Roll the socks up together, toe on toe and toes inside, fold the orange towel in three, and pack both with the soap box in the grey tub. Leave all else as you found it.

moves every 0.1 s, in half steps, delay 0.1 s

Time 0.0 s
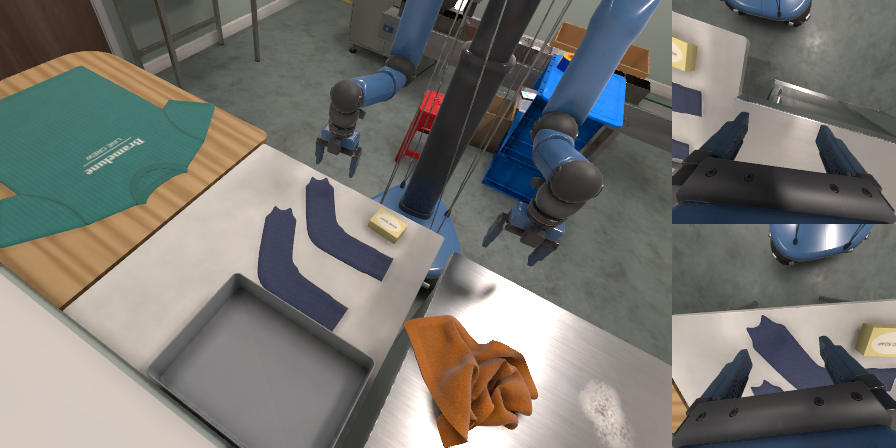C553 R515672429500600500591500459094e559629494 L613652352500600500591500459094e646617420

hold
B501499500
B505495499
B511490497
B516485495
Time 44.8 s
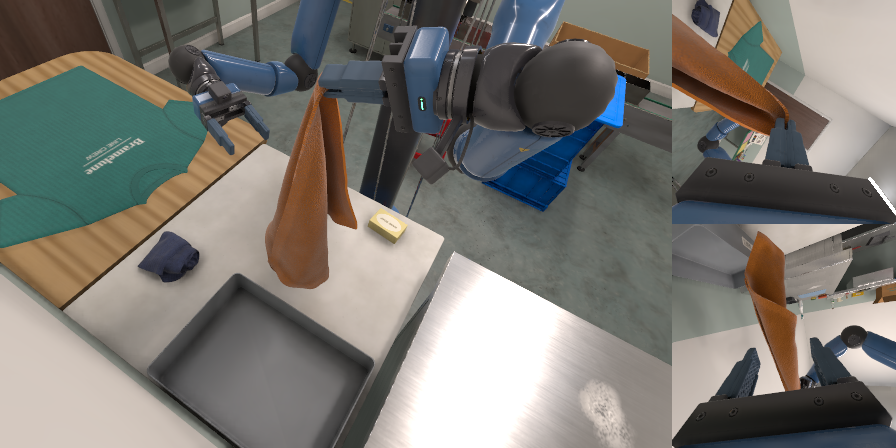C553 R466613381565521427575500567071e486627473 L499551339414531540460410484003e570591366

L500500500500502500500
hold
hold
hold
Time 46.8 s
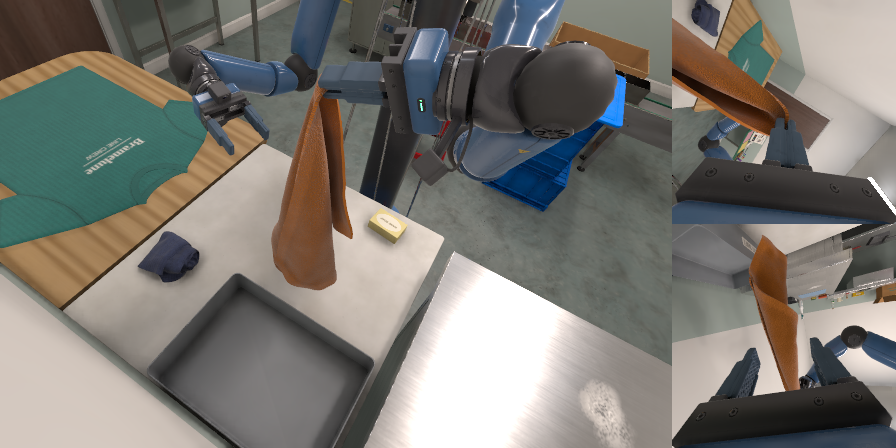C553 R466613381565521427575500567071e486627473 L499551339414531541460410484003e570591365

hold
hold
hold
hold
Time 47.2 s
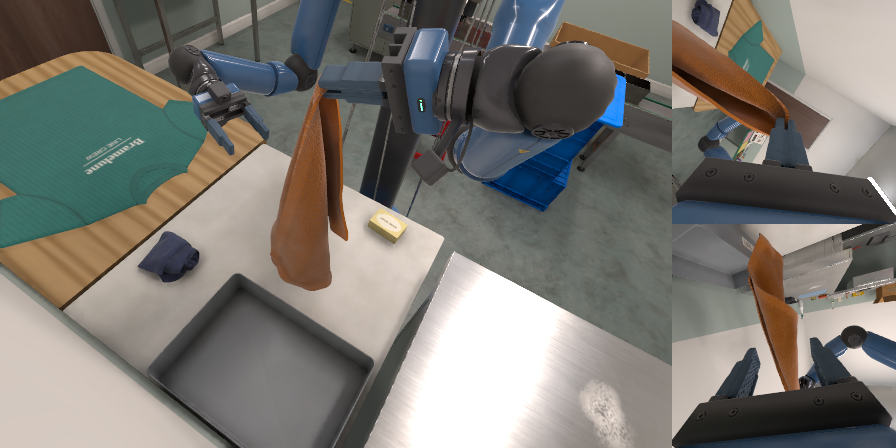C553 R466613381565521427575500567071e486627473 L499551339414531541460410484003e570591365

hold
hold
hold
hold
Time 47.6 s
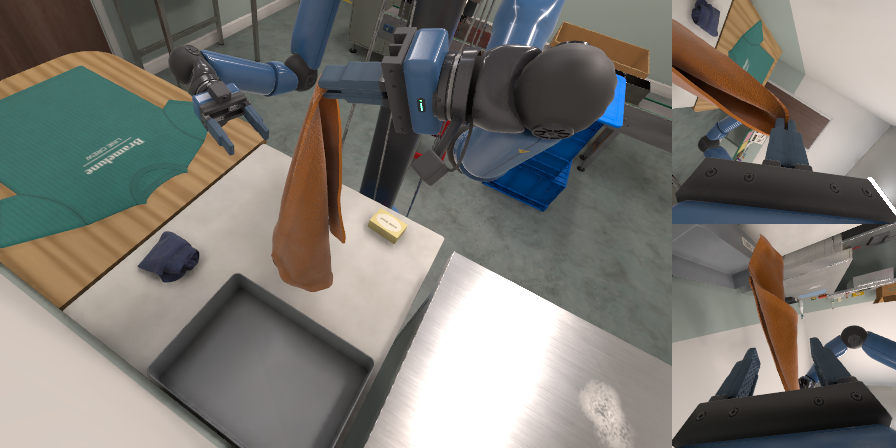C553 R466613381565521427575500567071e486627473 L499551339414531541460410484003e570591365

hold
hold
hold
hold
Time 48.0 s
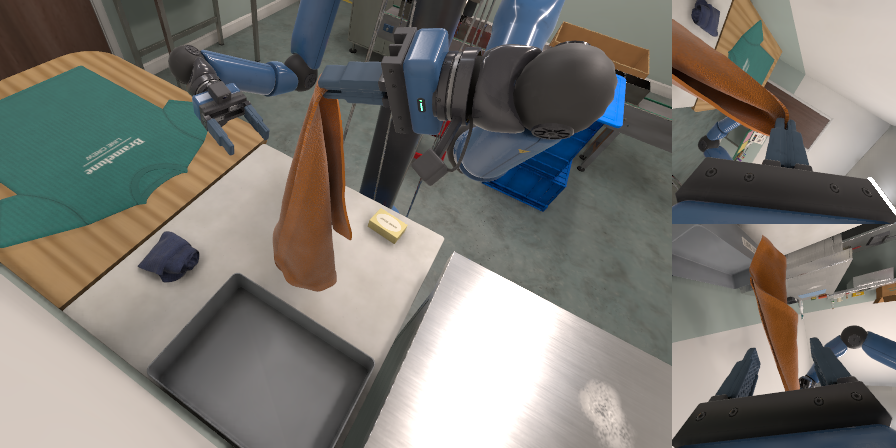C553 R466613381565521427575500567071e486627473 L499551339414531541460410484003e570591365

hold
hold
hold
hold
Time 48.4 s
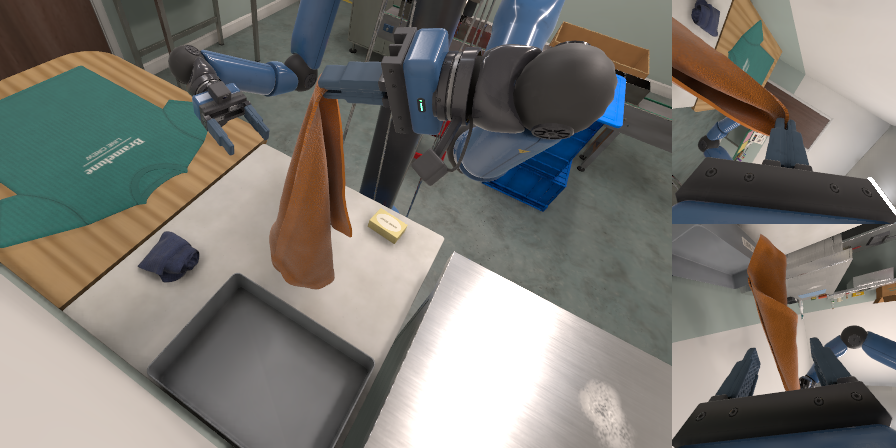C553 R466613381565521427575500567071e486627473 L499551339414531541460410484003e570591365

hold
hold
hold
hold
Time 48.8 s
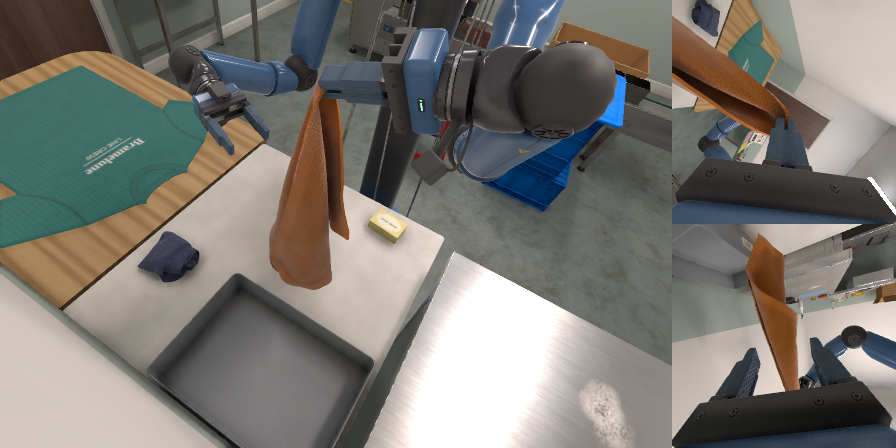C553 R466613381565521427575500567071e486627473 L499551339414531541460410484003e570591365

hold
hold
hold
hold
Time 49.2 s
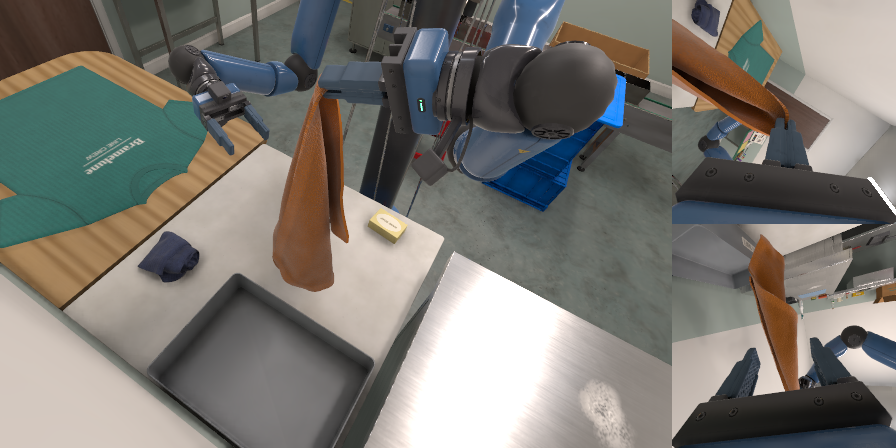C553 R466613381565521427575500567071e486627473 L499551339414531541460410484003e570591365

hold
hold
hold
hold
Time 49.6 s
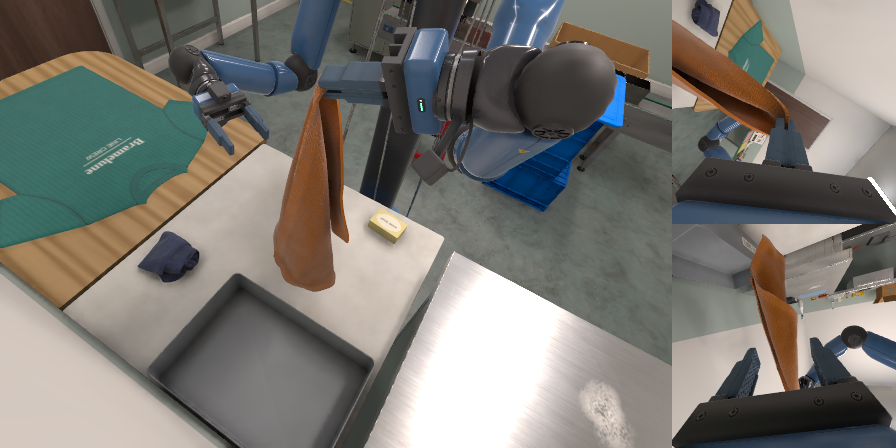C553 R466613381565521427575500567071e486627473 L499551339414531541460410484003e570591365

hold
hold
hold
hold
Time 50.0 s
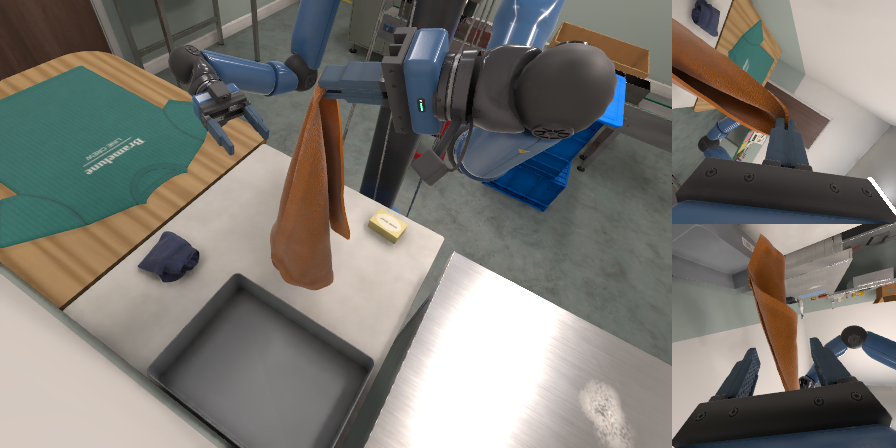C553 R466613381565521427575500567071e486627473 L499551339414531541460410484003e570591365

hold
hold
hold
hold
hold
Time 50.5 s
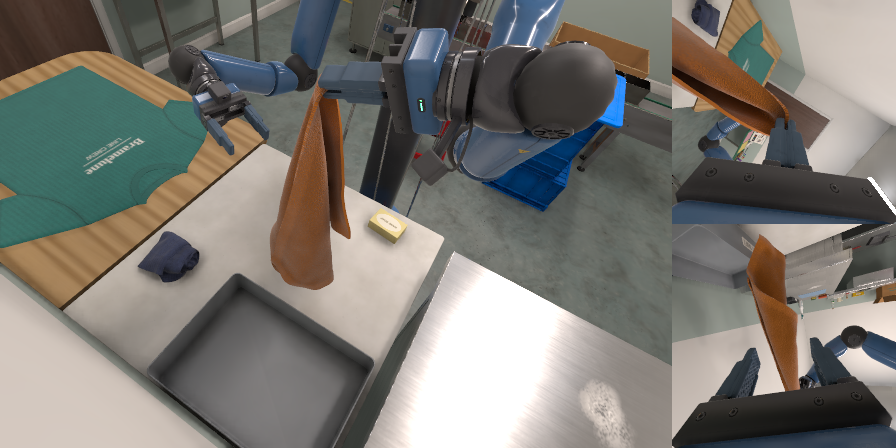C553 R466613381565521427575500567071e486627473 L499551339414531541460410484003e570591365

hold
hold
hold
hold
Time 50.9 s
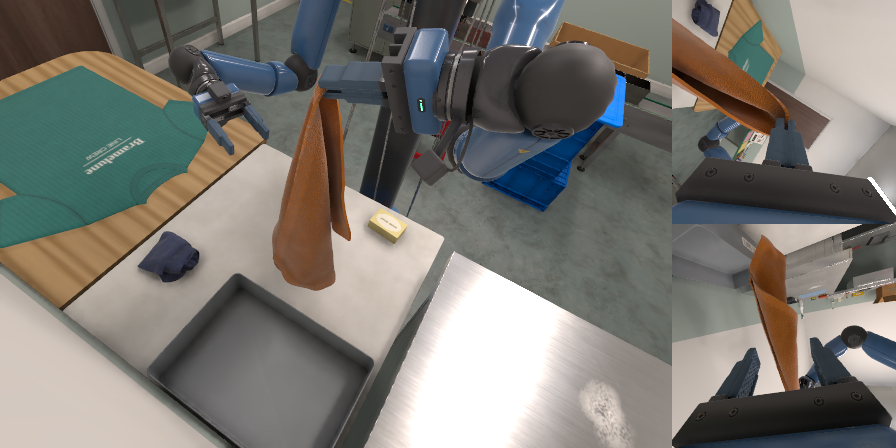C553 R466613381565521427575500567071e486627473 L499551339414531541460410484003e570591365

hold
hold
hold
hold
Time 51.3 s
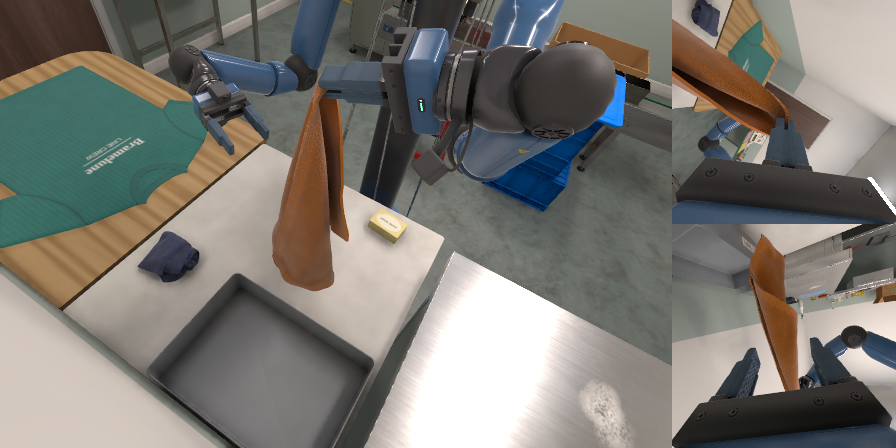C553 R466613381565521427575500567071e486627473 L499551339414531541460410484003e570591365

hold
hold
R502498502 L500498500506492499500
R502498502500502500500 L500498500512484497500
R503500503 L500500502517476494500
